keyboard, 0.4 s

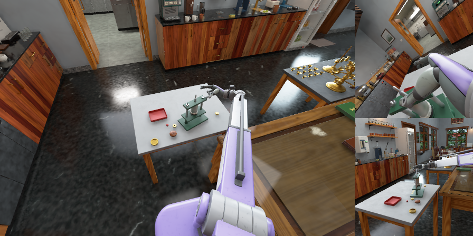R 191 658 814, -96 16 -21, -21 0 98, 93, tips 15 -9 122, 24 103 119, 6 104 123, -8 32 78, -18 32 70. Base. Head -12 49. Camera 920, 0 76 66, 100 0 0

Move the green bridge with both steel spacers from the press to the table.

> a12 r13 s8 i6 q3 l14 x26 thumb 0 14 0 index 0 -14 3 middle 0 -13 0
